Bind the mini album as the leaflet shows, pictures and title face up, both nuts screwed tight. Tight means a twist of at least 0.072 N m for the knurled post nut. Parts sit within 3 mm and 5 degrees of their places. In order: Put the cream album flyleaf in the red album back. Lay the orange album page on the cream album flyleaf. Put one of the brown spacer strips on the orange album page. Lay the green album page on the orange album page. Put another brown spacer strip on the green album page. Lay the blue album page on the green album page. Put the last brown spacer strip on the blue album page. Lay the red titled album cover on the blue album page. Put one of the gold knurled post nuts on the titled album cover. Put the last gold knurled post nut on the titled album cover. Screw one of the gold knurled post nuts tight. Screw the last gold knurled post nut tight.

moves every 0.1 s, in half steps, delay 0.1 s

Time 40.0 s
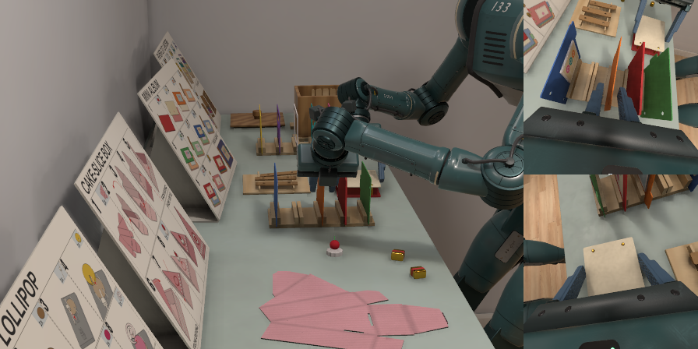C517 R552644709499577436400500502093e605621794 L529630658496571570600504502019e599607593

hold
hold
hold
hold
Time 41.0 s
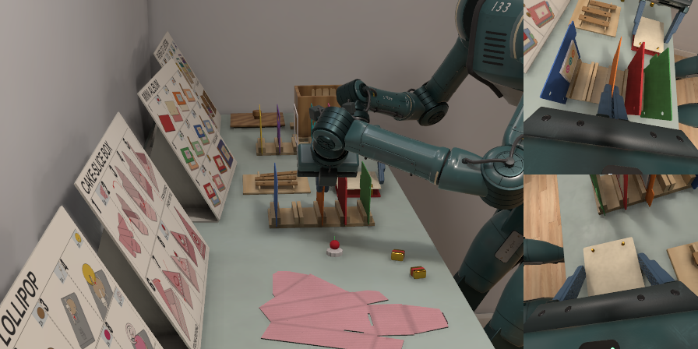C517 R552645709500577436400500501093e605621794 L529630658496571570600504502001e599607593

R500512500
hold
hold
R500500500
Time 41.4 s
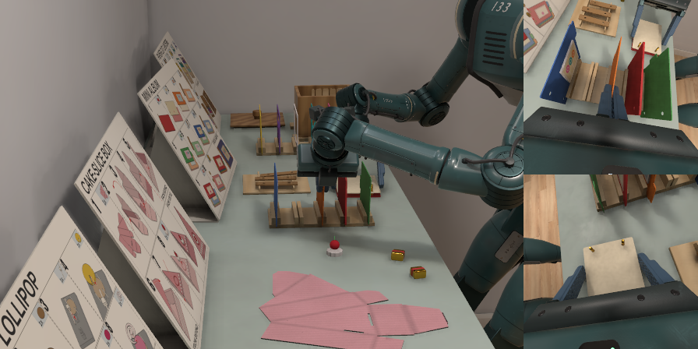C517 R552647709500577436400500501093e606621794 L529630658496571570600504502001e599607593

hold
R500500500500500500510
R500500500500500500509
hold
hold
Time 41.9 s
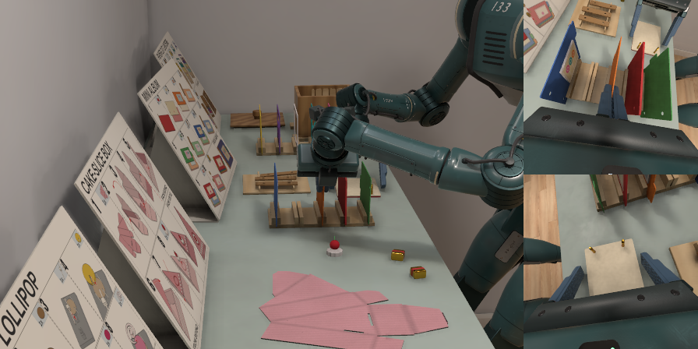C517 R552647709500577436400500501102e606621794 L529630658496571570600504502001e599607593

R500498500500500500508 L500496500
R500486502 L500480500
R499468506500500502500 L500458500
R497442505500498508500 L498430500
R496426501499496514500e481488504 L498408500
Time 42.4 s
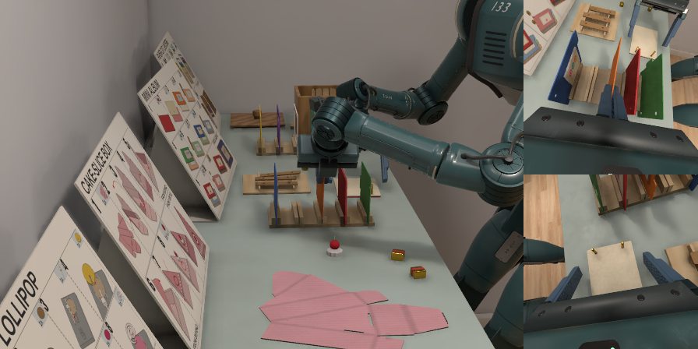C517 R552640709498577436400498500110e604619795 L529622658496571570600504502001e597604592

R491428494497492522500e482492500 L500394502500500498500
R486436489496490528500 L502396509501498494500
R485440485495488532500 L505424526504496482500
R485440485497488532500 L508462540505494468500
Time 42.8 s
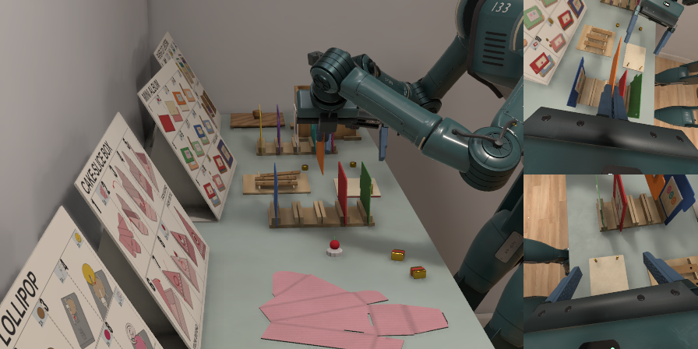C517 R549626707488574434403479494110e600617796 L529601660499571571600498503001e590597593

R487442485497490532500 L508492549504492462500
R487440485495490532500 L510504549504490462500
R487440485495488534500 L510508549506490462500
R485438485495488534500 L510508549506490462500
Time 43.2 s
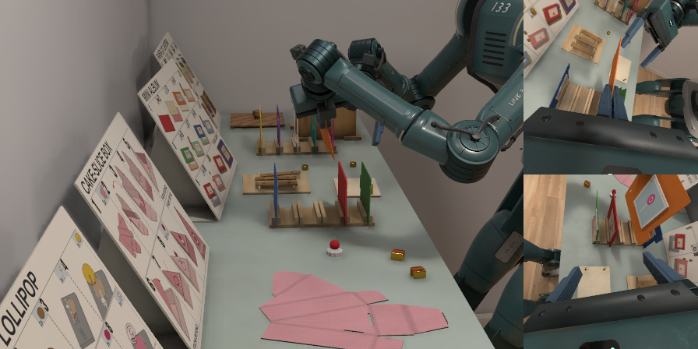C517 R547613704476568430411456487110e596615795 L531601671514566574595470509001e584598600

R487442485496490530500 L510508549506492462500
R489448485496490528500 L510508549506492464500
R492462490497492522500 L508508549504490464500
R495476495499496514500e495500493 L508506549504490462500
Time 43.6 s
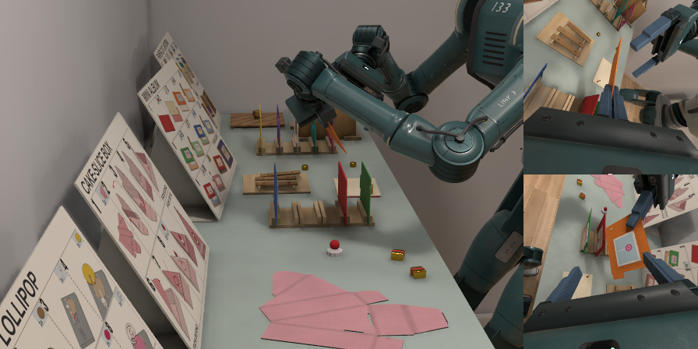C517 R544603701469561427422440482110e593613795 L533602680525559577584448512001e581599605

R497486497 L508506547506492464500
R500494498500498502500 L507506542505492468500
R500498498 L505504534503494474500
L503502523502496482500
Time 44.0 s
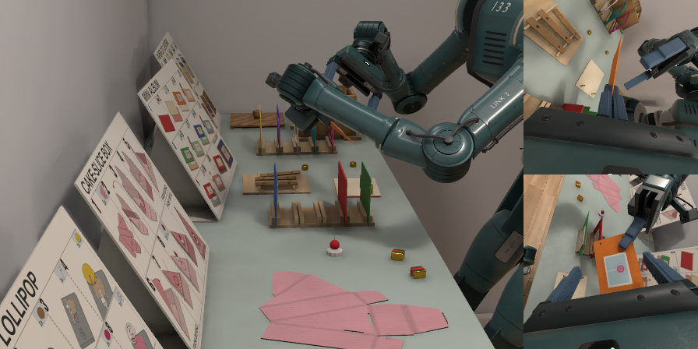C517 R544600701468559426426436481110e592613794 L534604690535548581566426515001e578602613

L502502511
L501502504500498498500
hold
hold
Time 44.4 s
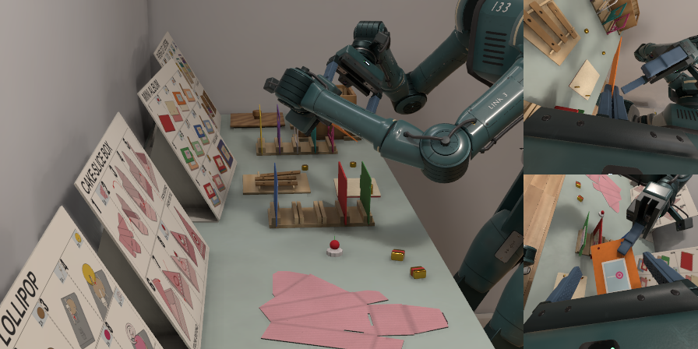C517 R544600701468559426425436481110e592613794 L535604692535546581563424516001e578602614

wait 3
R493508492 L500500500500500498500
R487518483
R483526474
R482528472
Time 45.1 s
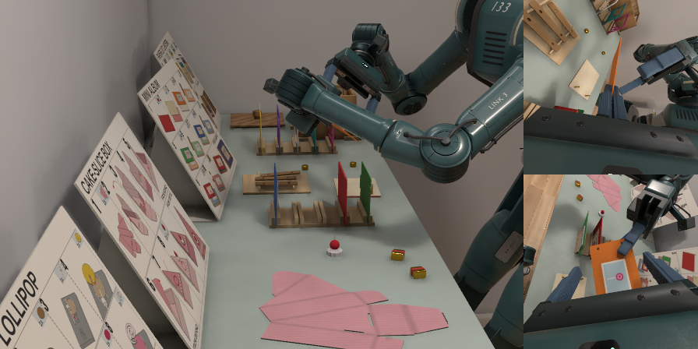C517 R542603698468559426425436481110e591614791 L535604692536546581562423516001e578602614

R482526478
R484522486
R491514494
R496504499
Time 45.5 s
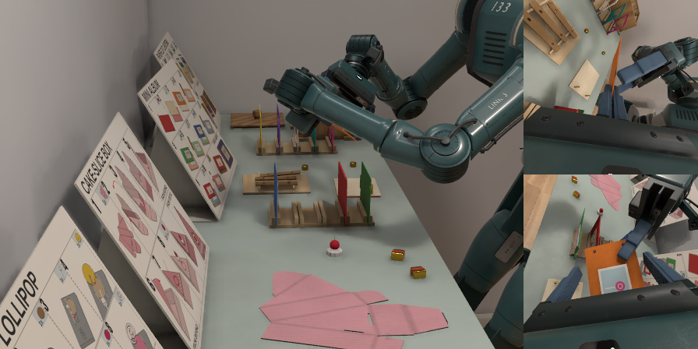C517 R539608694468559426425436481110e591616788 L535604692536546581562423516001e578602614

hold
R500498500500498502480
hold
R500500500500500500500
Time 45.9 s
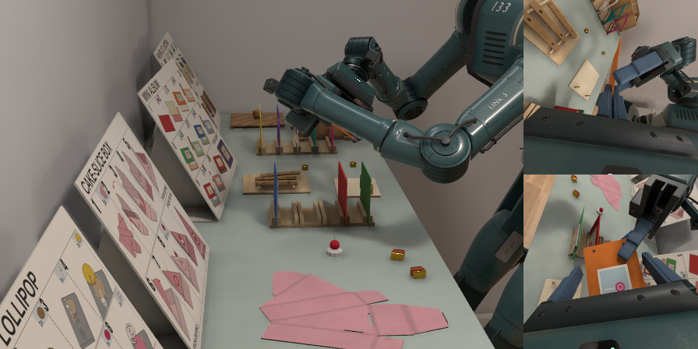C517 R538608694468559426426435481102e591616788 L535604692536546581562423516001e578602614

hold
hold
hold
L500498500500500500515
hold
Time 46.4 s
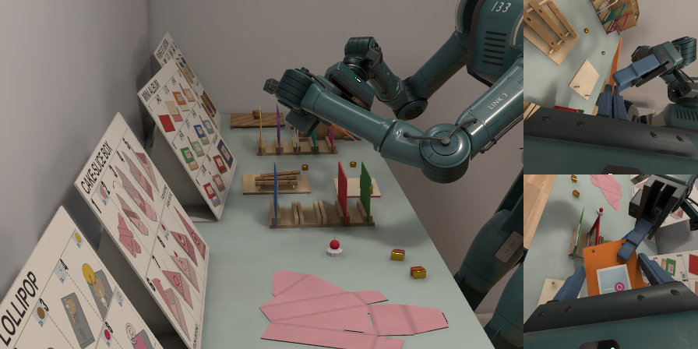C517 R538608694468559426426436481093e591616788 L535604692536546581562423516007e578602614

hold
hold
L495496493500500502510
L490490479
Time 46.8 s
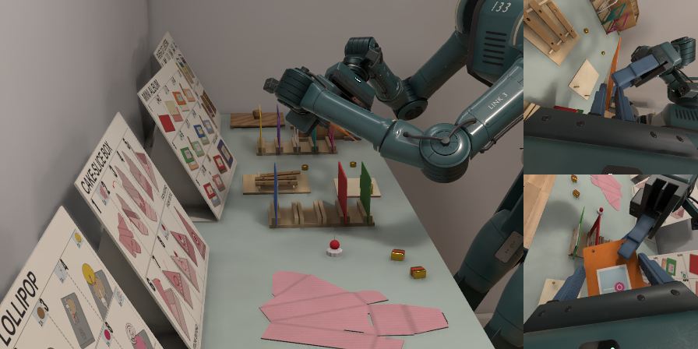C517 R538608694468559426426436481093e591616788 L535603691536546581563424516025e578602614

L484478460
L476470438500500502500e494480482
R501504504501502496500 L484476429500502510500
R504512509500504492500 L506496434497506522500
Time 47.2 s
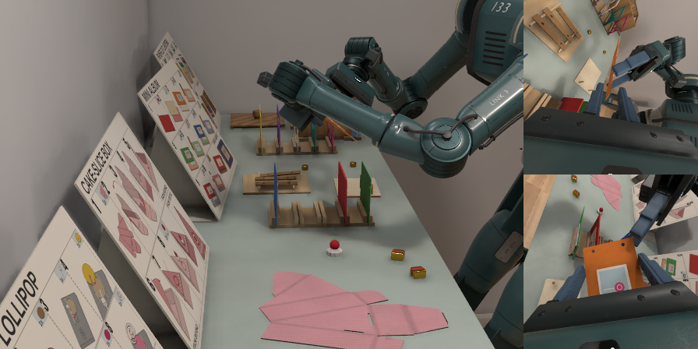C517 R539609694468559426425437481093e591616788 L531599680535547581565426515026e578599610

R511522517501506484500 L525514442495508532500
R519534527503508474500 L530522447495508534500
R522544531503510468500 L531524449497508534500
R524548534503512466500 L531524449497510534500
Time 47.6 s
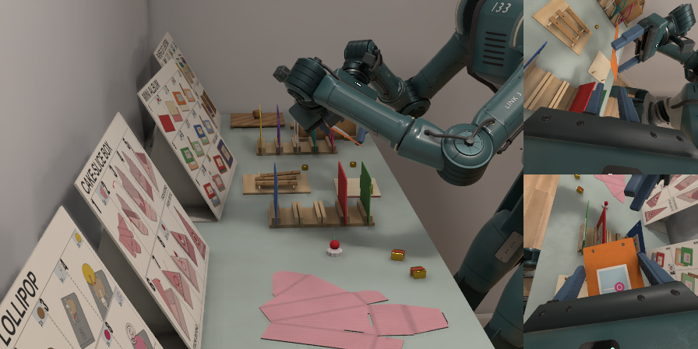C517 R542615699475565429415450485093e594616791 L536602668526557578582444514026e586600599

R525548536504514464500 L531522449494510536500
R523548536504514464500 L529522449494508536500
R523548536506512464500 L529522449497508534500
R525548536505512466500e526506512 L529522449497510534500
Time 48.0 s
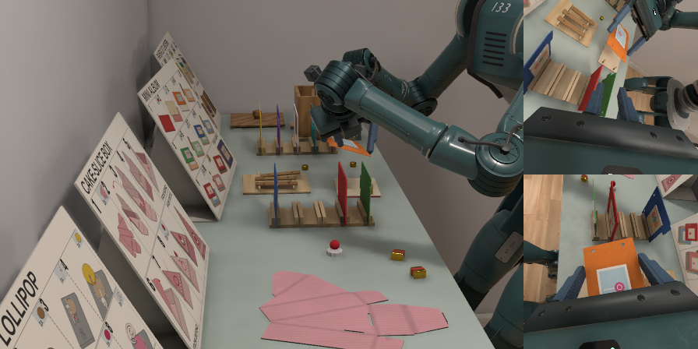C517 R547625707486573433403475493093e599617796 L543607657514565574594468510026e598601589

R525548534503512466500 L531522451495510534500e563502462
R524548532503512466500 L531522451495508534500
R517546526503510474500 L528526457495508532500
R509542514503506486500 L526532467496508530500
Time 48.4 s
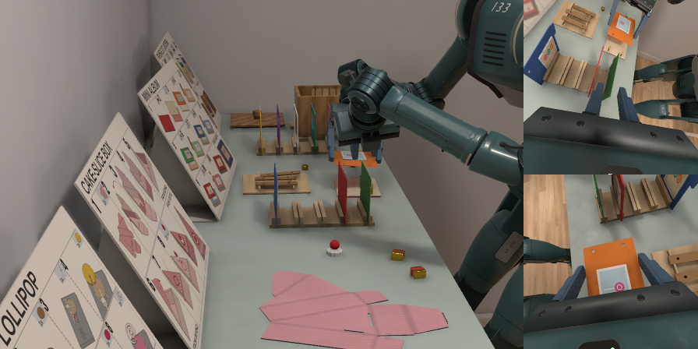C517 R552635714497576435400498501093e605618798 L549612647501570571600494505026e613601580

R505532505 L519534488497506522500
R500518500 L509532508499502512500
R500508500 L501524516
L499512512
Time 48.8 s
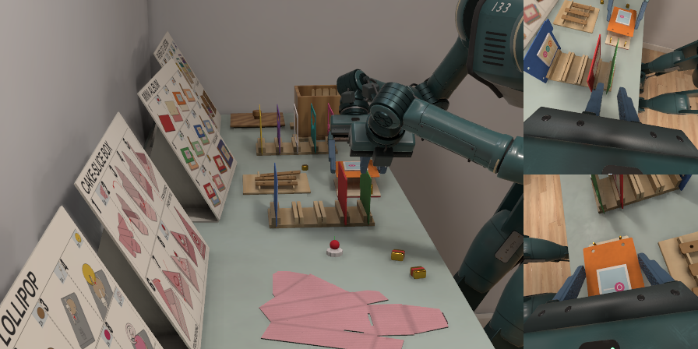C517 R552640714498577436400500502093e606619798 L552619647495571571600505502026e620602579

L501504504
hold
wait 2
R500502490
R499504477
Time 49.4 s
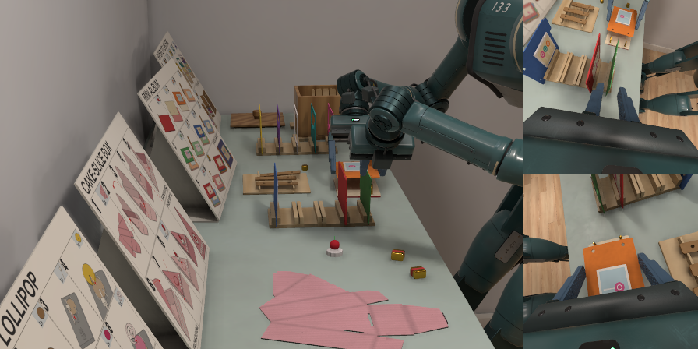C517 R552640714498577436400500502093e606619798 L552619648495571571600504502026e620602579

R500506471
R500506473
R499506484
R499508496
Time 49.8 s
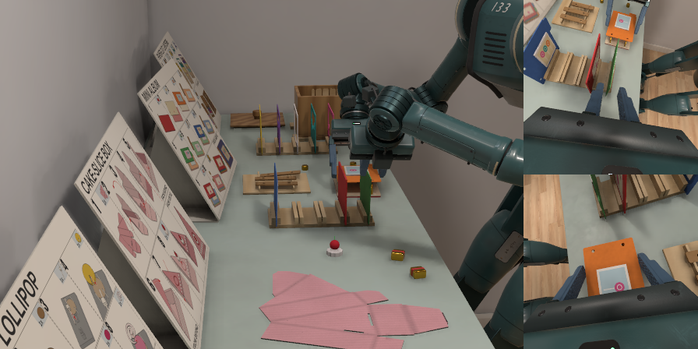C517 R552641709499577436400500502093e604621794 L552619648495571571600504502026e620602579

R500510500
R500510500
R500506500
hold
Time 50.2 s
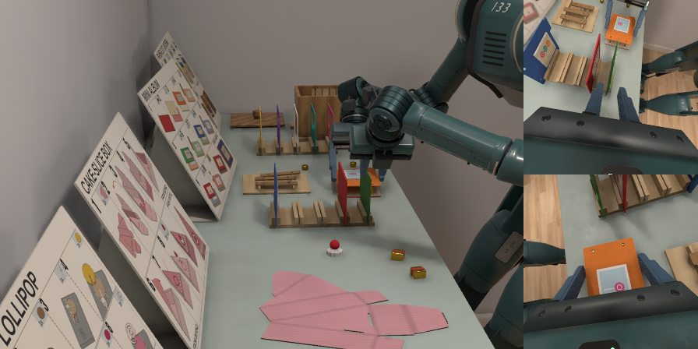C517 R552643708498577436400500502093e605621794 L552619648495571571600504502026e620602579

hold
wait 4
R500504500500498500500
R500508500502498500500
R500510500
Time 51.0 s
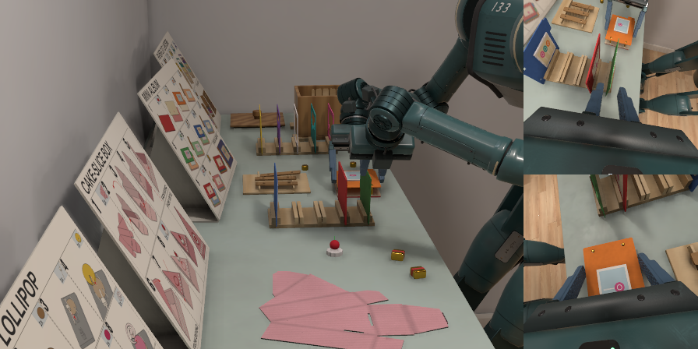C517 R552644708499577436400499501093e605621794 L552619648495571571600504502026e620602579

R500510500
R500510500
R500510500
hold
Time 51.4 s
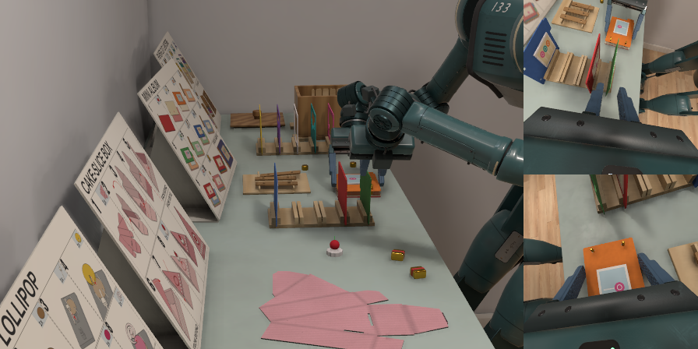C517 R552646708499577436400499501093e605621794 L552619648495571571600504502026e620602579

R500502500
hold
hold
R500500500500500500510
R500500500500500500509
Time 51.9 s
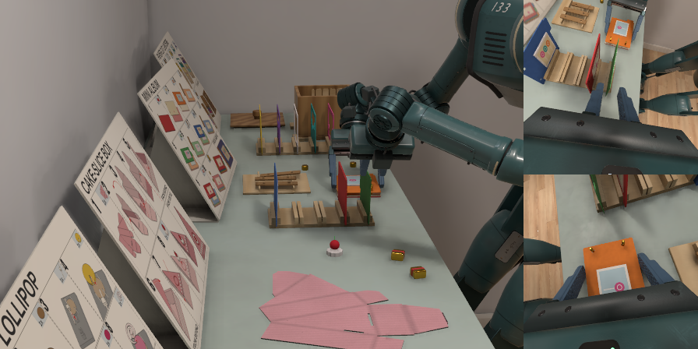C517 R552647708499577436400499501099e606621794 L552619648495571571600504502026e620602579

hold
hold
R500490502500500502508
R499474504
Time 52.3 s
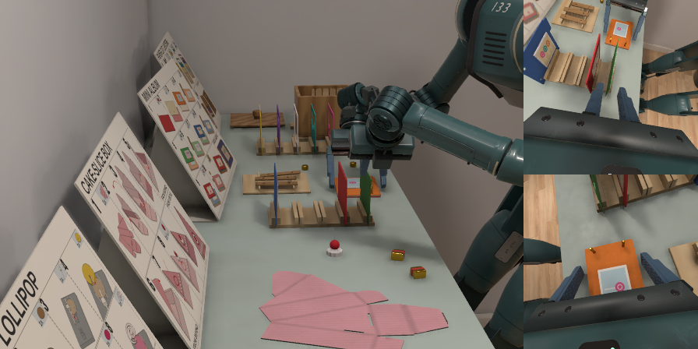C517 R552646709499577436400499501103e606621794 L552619648495571571600504502026e620602579

R486460509500500500500
R461452512
R432458514
R408478511e441482469
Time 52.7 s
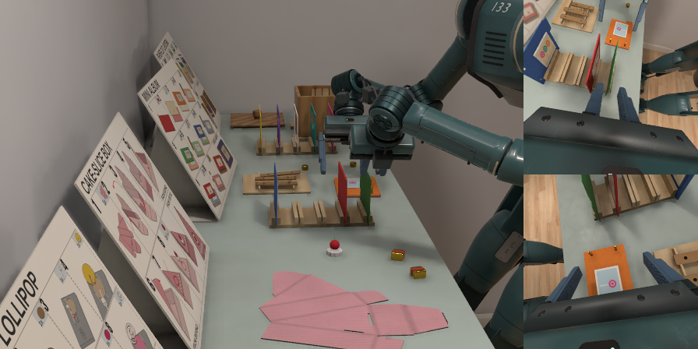C517 R544637711498577436400499501110e598618794 L552619648495571571600504502026e620602579

R397494511498500498500e439482460
R394498510e437476460
R396498511e437470460
R399500511e439466458
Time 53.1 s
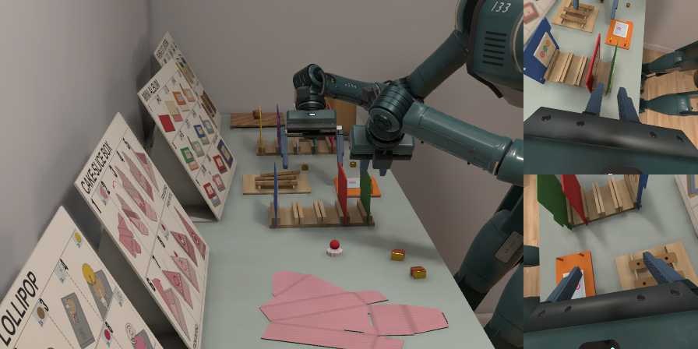C517 R522636713500577436400500501110e585613785 L552619648495571571600504502026e620602579

R416500509
R441500506
R466500505
R483502503
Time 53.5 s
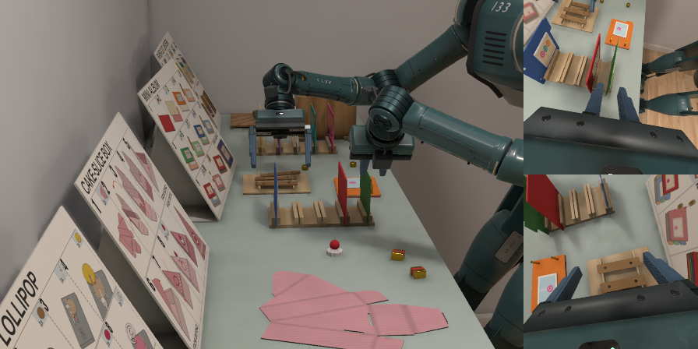C517 R508636715500577436400500501110e577607779 L552619648495571571600504502026e620602579

R492500500500500500500
R498500500
hold
hold
hold
